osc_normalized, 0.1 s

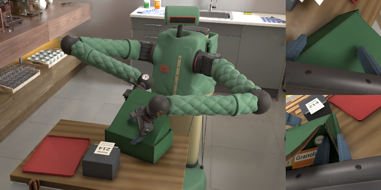R 735 37 135, 89 -2 -45, -5 -100 -7, 18. L 863 156 120, -1 -62 -78, -65 -59 48, 106. Base. Camera 1974 844 884, -79 -45 -41, -51 86 3

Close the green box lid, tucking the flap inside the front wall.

[-0.030, 0.000, 0.020, 0.000, 0.000, 0.000, 0.67, 0.000, 0.000, 0.000, 0.000, 0.000, 0.000, -0.93, 0.000, 0.000, 0.000]
